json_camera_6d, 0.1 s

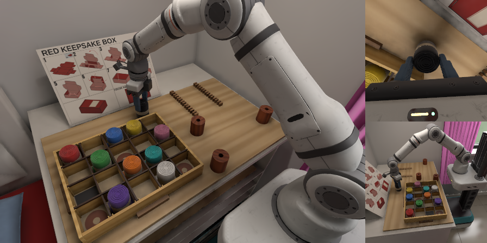R -166 -73 815, -5 74 68, 30 -63 71, 53. Base. Camera 593, 5 -73 -68
{"arm": {"position": [-0.166, -0.073, 0.815], "rotation": [-0.953, -0.240, 0.185, 0.298, -0.634, 0.713], "gripper": 0.053}, "base": [0.000, 0.000, 0.000]}

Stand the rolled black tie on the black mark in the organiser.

{"arm": {"position": [-0.165, -0.080, 0.807], "rotation": [-0.953, -0.241, 0.183, 0.298, -0.633, 0.714], "gripper": 0.043}, "base": [0.000, 0.000, 0.000]}
